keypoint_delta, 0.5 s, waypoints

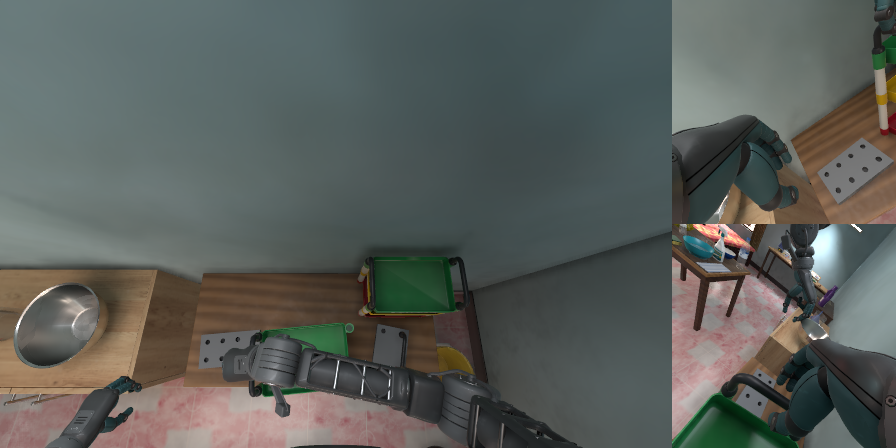R -206 746 -78, -1 100 0, -99 -1 -10, 37, tips 15 21 124, 24 73 125, 6 72 125, -10 41 65. L -498 777 -157, 0 100 0, -1 0 -100, 30, tips 15 -24 124, 24 -70 125, 6 -69 125, -10 -41 66. Base. Head 0 69. Camera 1144, 0 93 36, 100 0 0

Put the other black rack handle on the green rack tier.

R543451519505500500495500502t500500500i500500500m500500500r500500501 L500500500500500495500500504t500500500i500500500m500500500r500500500 B500500500 E499500
